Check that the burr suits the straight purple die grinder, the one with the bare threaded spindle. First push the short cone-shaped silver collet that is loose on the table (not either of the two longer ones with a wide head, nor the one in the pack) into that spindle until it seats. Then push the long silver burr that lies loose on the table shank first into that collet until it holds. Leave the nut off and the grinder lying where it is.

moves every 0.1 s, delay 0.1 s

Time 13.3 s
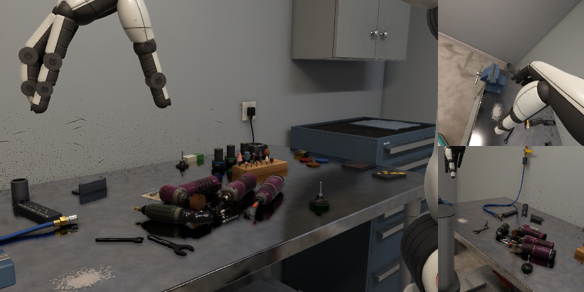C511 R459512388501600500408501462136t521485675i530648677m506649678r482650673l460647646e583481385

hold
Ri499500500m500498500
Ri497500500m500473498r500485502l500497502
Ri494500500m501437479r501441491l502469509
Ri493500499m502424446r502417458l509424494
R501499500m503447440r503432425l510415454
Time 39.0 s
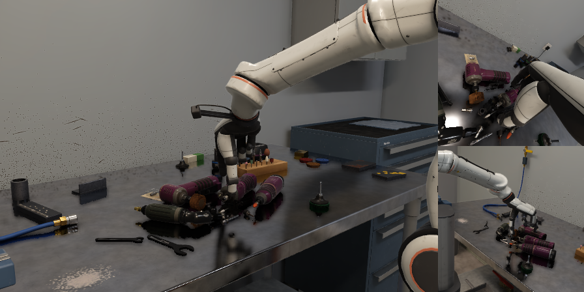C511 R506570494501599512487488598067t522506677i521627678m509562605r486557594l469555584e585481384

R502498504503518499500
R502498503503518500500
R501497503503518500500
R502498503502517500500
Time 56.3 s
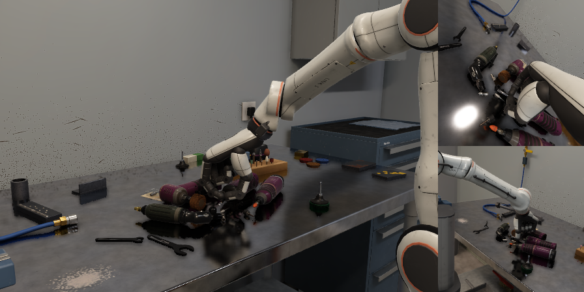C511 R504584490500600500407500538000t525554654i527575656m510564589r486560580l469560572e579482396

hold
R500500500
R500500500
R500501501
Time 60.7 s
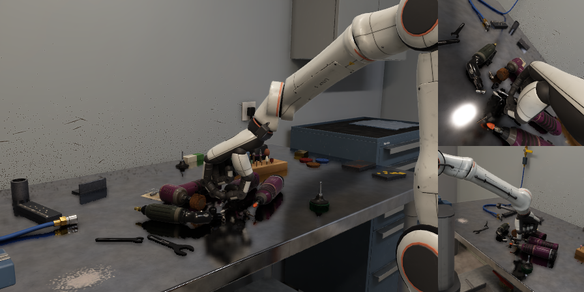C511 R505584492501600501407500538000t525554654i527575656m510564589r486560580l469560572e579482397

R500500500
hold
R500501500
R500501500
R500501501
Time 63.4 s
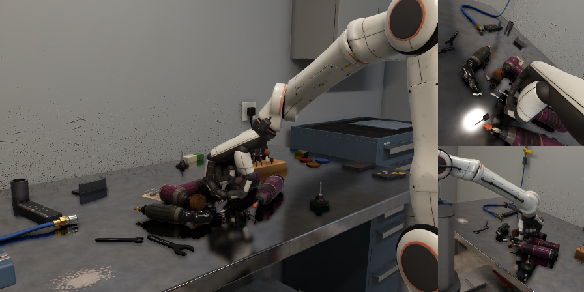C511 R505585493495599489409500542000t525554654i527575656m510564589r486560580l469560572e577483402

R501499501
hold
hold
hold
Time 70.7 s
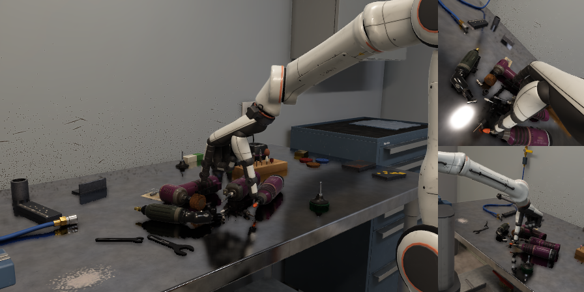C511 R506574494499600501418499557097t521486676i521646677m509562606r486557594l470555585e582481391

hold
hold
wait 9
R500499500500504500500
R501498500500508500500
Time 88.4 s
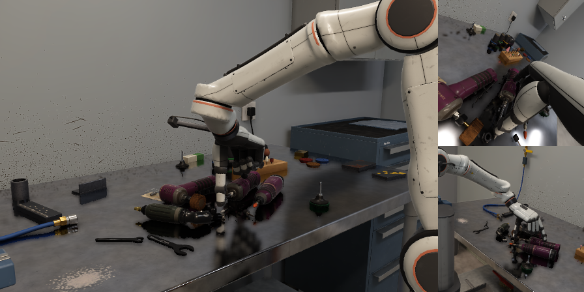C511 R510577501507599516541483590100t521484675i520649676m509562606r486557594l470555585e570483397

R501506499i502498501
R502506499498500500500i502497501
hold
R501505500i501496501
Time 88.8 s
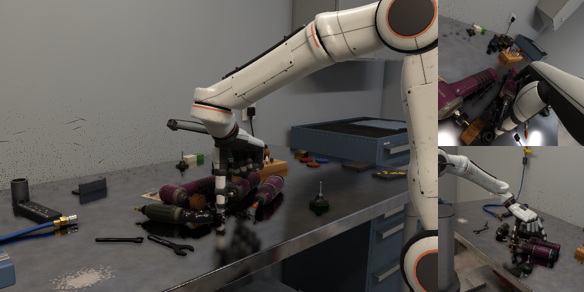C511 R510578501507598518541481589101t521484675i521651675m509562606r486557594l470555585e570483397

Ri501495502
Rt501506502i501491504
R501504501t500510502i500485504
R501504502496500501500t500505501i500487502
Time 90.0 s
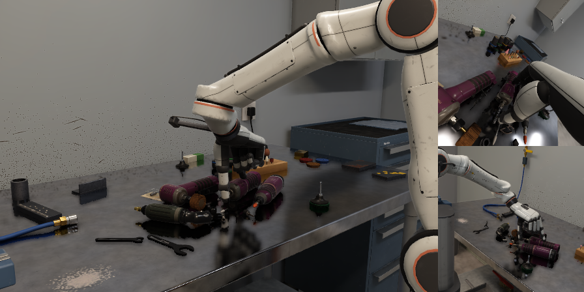C511 R510576503507598518540481589069t521509680i521635680m509562597r486557587l470557579e570483397

Rt501504500m500500496r500501496l500501497
Rt501503500m500500496r500501496l500501497
Rt501502500i501487502m500500496r500501496l500501497
Rt501502500m500501496l500501497
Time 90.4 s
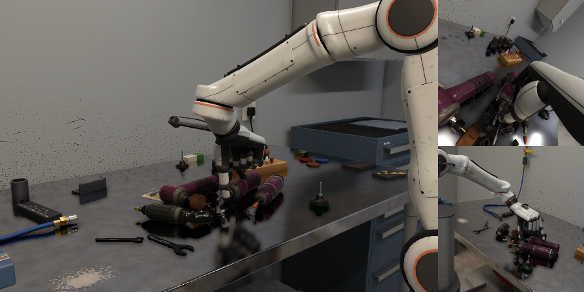C511 R510576503507598519540480589064t521512680i521633680m509562593r486558583l470558575e570483397

Rr499502498
Rt501502500m500502498
Ri501488501r499502499
Rr500502499
hold
Ri501488501
Ri501488501
Ri501488501
Ri501488501
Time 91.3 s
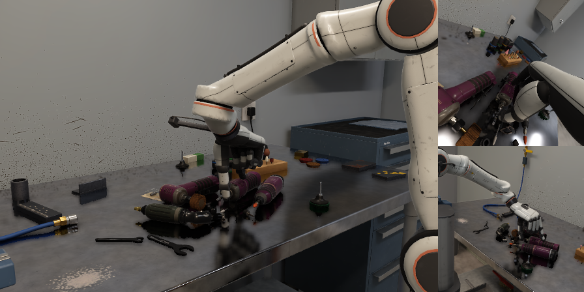C511 R510576503507598519540480589063t521514679i520632680m509564589r486561579l469559572e570483397

Rl500500499
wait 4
R502509497495499501500
R503507497495497501500
R502504498i501489501
R501502499
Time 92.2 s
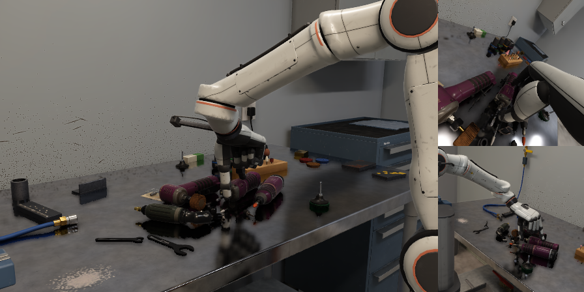C511 R511575503507598519538480591061t522514680i521628681m509564589r486561579l468559572e571482396

R501498500495500501500i501494500
R501495499
R501496498i501500499l500500501
Ri500502499
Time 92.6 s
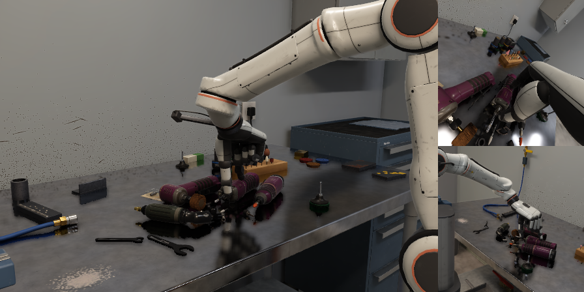C511 R511574503506599515537484591054t522514680i522616683m509564589r486561579l468559572e572482396

Ri500504499
Ri500504499
Ri500505499
Ri500509499
R498499499500502500500t500497500i500511499m500499502r500499501l500499501
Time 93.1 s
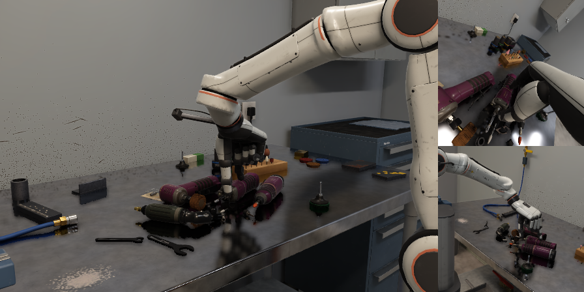C511 R511573503506599514538485591054t522515680i522615683m509564589r486561580l468559572e572482396

R495499498500504500500t499485499i499519497m500499507r500499502l501497504
R493498497500505500500t499474497i499527495m500498511r501497508l501499507
R493498496500506500500t500475496i500525494m500500509r500497512l501498509
R495498497500505500500i500518495m500500509l501499507
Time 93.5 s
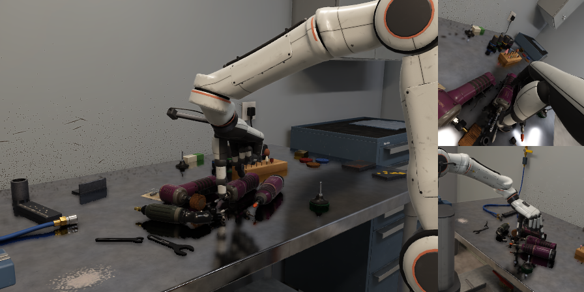C511 R509573503507599514543485589083t521495678i521636680m509562598r487558585l469557578e570483397

Rm500500506r499499506l501498504
Rt500498499l501500502
Rr500500501
hold
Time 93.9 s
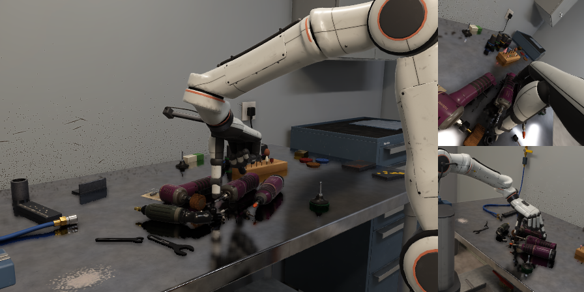C511 R508573502507599514546485587097t521485675i522644678m509562605r486557594l470555584e568483398

hold
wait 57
R499500498
R498501496
R497502493499500501500
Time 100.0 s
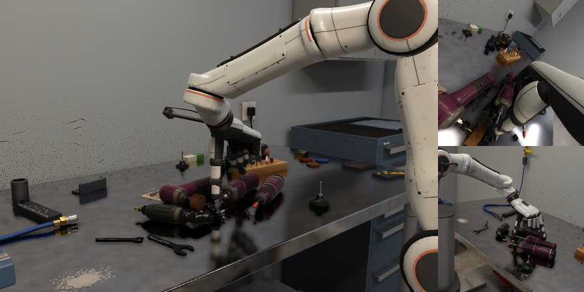C511 R508573502507599514546485587097t521484675i522644678m509562605r486557594l470556584e568483398

R496503492498500501500
R497504494
R498506497
R500507498
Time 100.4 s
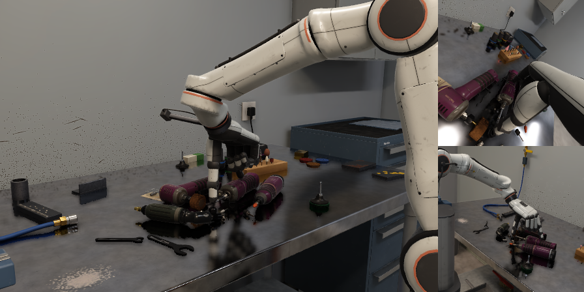C511 R506575499506599512546487588098t521484675i522644678m509562605r486557594l470556584e568483398

R500506499
R500507499i500504498
R501508499i500505498
R501508499
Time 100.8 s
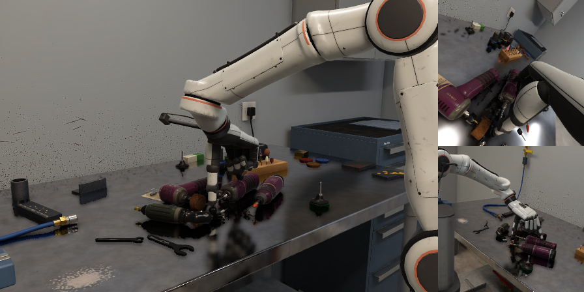C511 R506576499507599514546485587098t521484675i521646677m509562605r486557594l470556584e567483398

R501508499
R502508499497500501500i501505498
R502507500i502504499
Ri502504499
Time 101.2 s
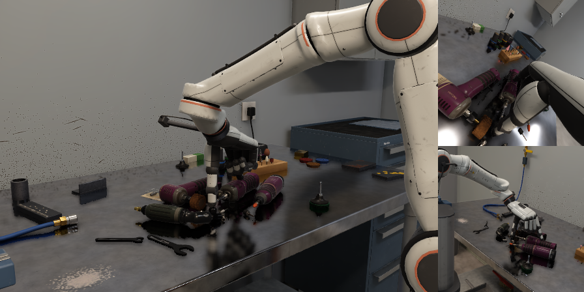C511 R505577499507599515546484587100t521484675i521649676m509562605r486557594l470556584e567483398

hold
hold
Ri502497501
Ri501496501
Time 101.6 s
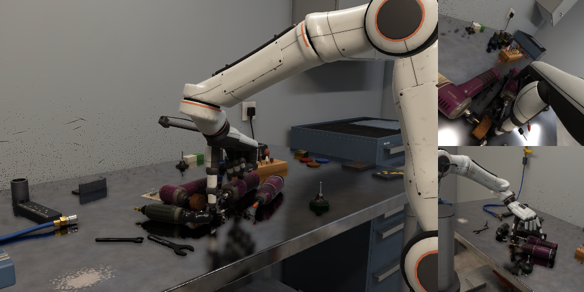C511 R506577499507599514546484587102t521485675i521653674m509562605r486557594l470556584e567484398

Ri501495502
Ri501494502
Ri501493503
Ri501492503
Ri501491503
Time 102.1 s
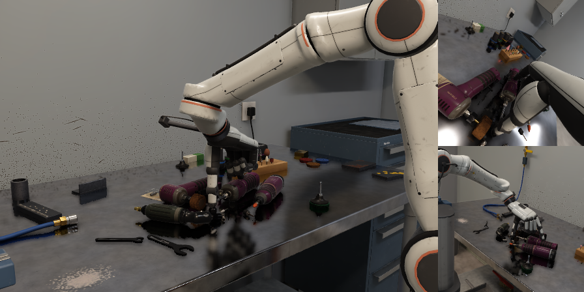C511 R506577499507599514546484587102t521485675i522653674m509562605r486557594l470556584e567484398

Ri501491503
Ri501491503
Ri501490503
hold
Ri501489504
Ri501489504
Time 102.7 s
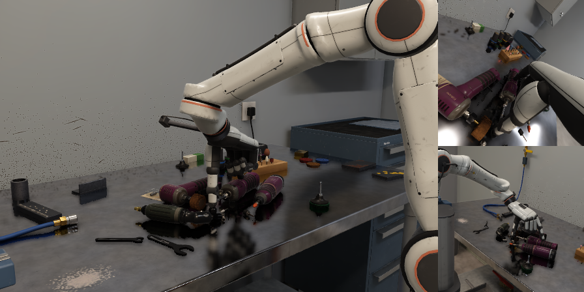C511 R506577499507599514546484587101t521485675i522651675m509562605r486557594l470556584e567484399

Ri501488504
hold
Ri501488503
R501506498
Ri501488504
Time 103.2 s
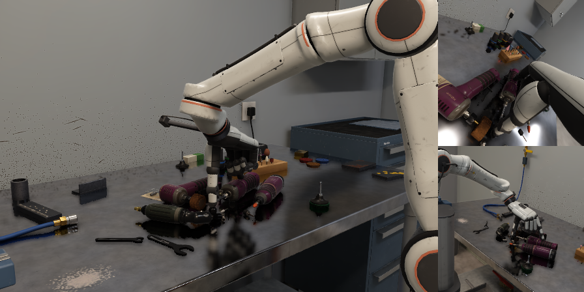C511 R506577499507599515546484587100t521485675i522650675m509562605r486557594l470556584e567484399

Ri501487504
hold
hold
Ri501486504
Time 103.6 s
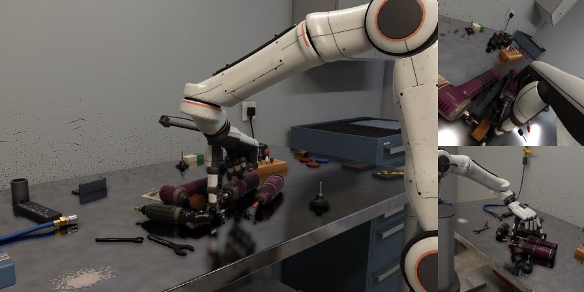C511 R506577500507599515546484587100t521485675i522650676m509562605r486557594l470556584e567484398

Ri501485504
Ri501484504
Ri501483504
Ri501483504
Ri501484504
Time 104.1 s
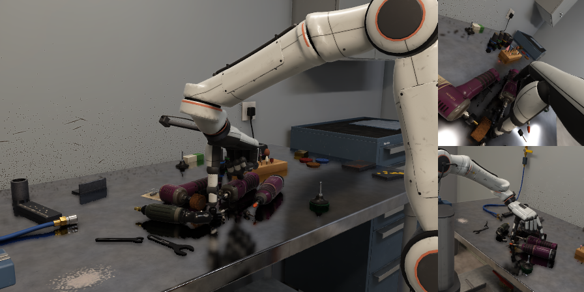C511 R506577500507599515546484587099t521485675i522648676m509562605r486557594l470556584e567483398

hold
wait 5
R501507498497500501500t500504502i501481505
R501508499
R501508499497500501500t500503501
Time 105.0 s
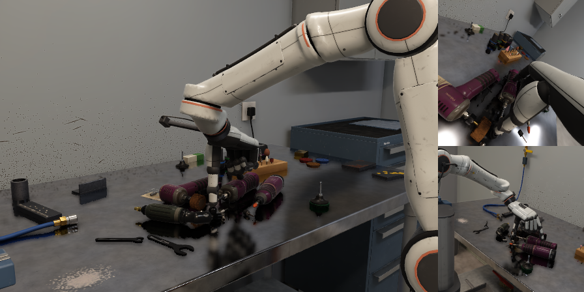C511 R506577500507598516546483587097t521486675i522645677m509562605r486557594l470556584e567483398

R502508499
R502508499t500503501
Rt500504501
hold
Rt500506502
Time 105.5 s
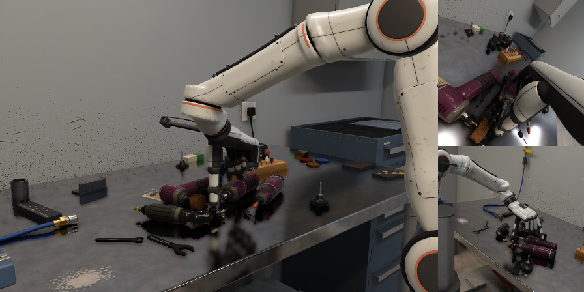C511 R506577500507598517545482587097t521485675i522644678m509562605r486557594l470556584e567483398

R501509499496501501500
R501509499497501500500t500507502
hold
R501509498497501501500t501508502
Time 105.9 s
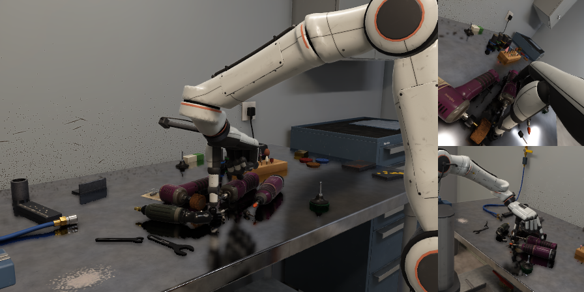C511 R506577500508598517546481587096t521485675i522644678m509562605r486557594l470556584e567484399

Rt501509502
R501509499
Rt501509502i500484503
hold
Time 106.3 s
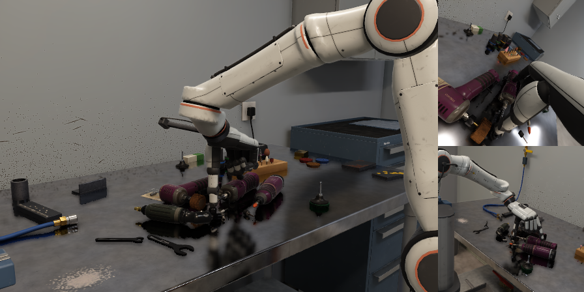C511 R506577500508598517546481587096t521486675i522644678m509562605r486557594l470556584e567484399

Rt501510503
Rt502510503
Ri501485504
Rt501506502i500492502
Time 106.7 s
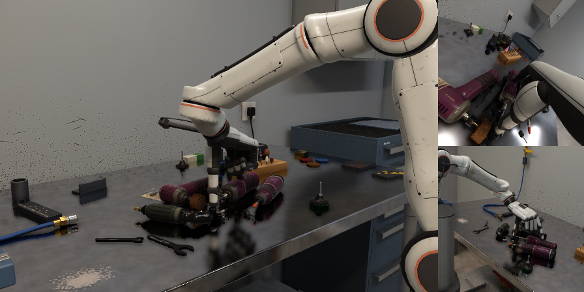C511 R506577500508598517546481587096t521486676i521644677m509562605r486557594l470556584e566484399

R502509500t500511503i500488503m500500498r500500498l500500499
Rt501518504i501481504m500499495r500500496l501500496
R503508501t501526505i501473505r500500496l501501496
Rm500500495r500500496l501501496
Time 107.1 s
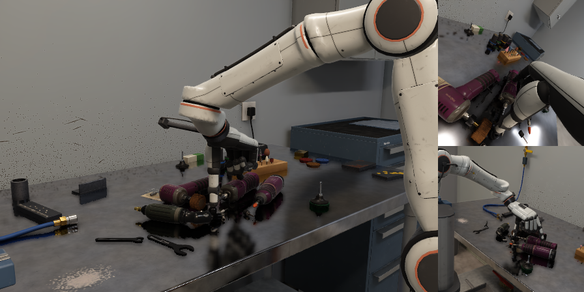C511 R506577500508598517546481587091t520490677i521644678m509561601r486557590l470556581e567484399

Rt501520503i501477504m500500496r500500496l501501497
Rt501514503i501483503m500500496r500501496l500501497
Rt502508502i501489503m500500496r500501496l500501497
Rt501506501i500491502m500501498r499502498l500500499
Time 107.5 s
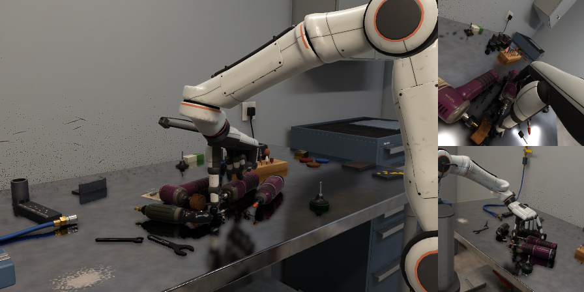C511 R506577500508598517546481587092t520490677i521644677m509562596r486557586l470558577e567484399

Rm500501501r499501500l500499501
Rm500500503r500500502l501499502
Rt501507502r500500502l501499502
Rm500500502r500500502
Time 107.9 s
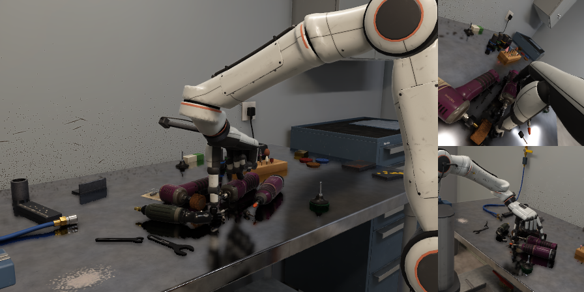C511 R506577500508598517546482587093t520489676i520644677m509562597r486558586l470557578e567484399

Rl500500501
Rt501507502i501491503m500500501
R502508498t501503501i501495502m500500503r500500502l500500502
R501508498t501499500i501500501m500500506r500499504l501499504
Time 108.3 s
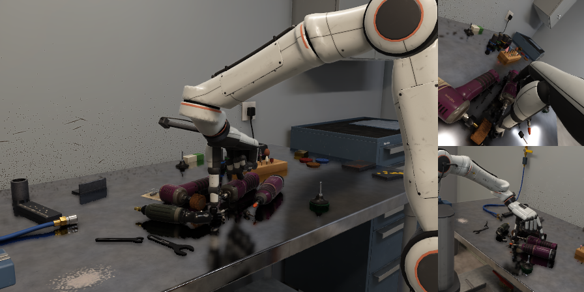C511 R506577500508598517546481587092t520490677i521645677m509562599r486558588l469557580e567484399

R501507498t501496499i501502500m500500506r500498504l501498504
R501507498t501496499r500500503l500500503
Rt501497499r500500503l500500502
hold
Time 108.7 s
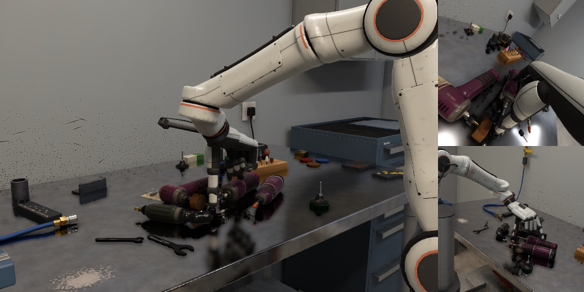C511 R506577500508598516546482587098t521486676i521649676m509562605r486557592l469555584e566484399

Rr500500501
Ri500497501
hold
Ri501496501
hold
Ri501495502
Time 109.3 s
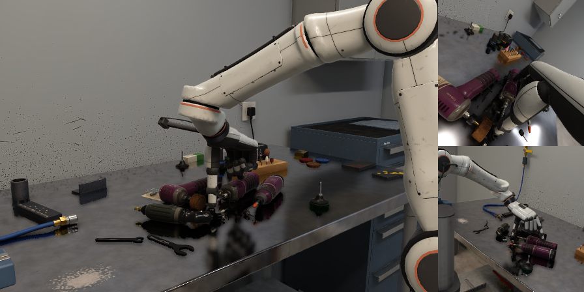C511 R506577500508598516546482587100t522485675i521649676m509562605r486557594l469555585e566484399

Rt500502501
Ri501494502
Ri501493502
Rt500502500i501492502
